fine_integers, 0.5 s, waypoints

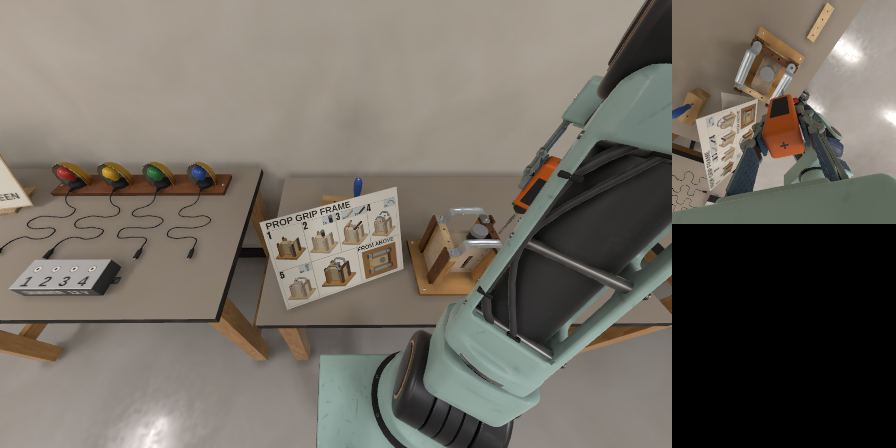R 372 -285 1178, -8 10 -99, -69 -72 -2, 41. Base. Head 0 50. Camera -3 135 1501, 64 0 -77, 0 -100 0
37219,-28521,117767,-28512,11415,1666,4123,0,0,0,-9,8743

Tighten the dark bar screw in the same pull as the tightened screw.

37204,-33908,112520,-28585,11452,1578,3165,-2,3,0,-9,8741
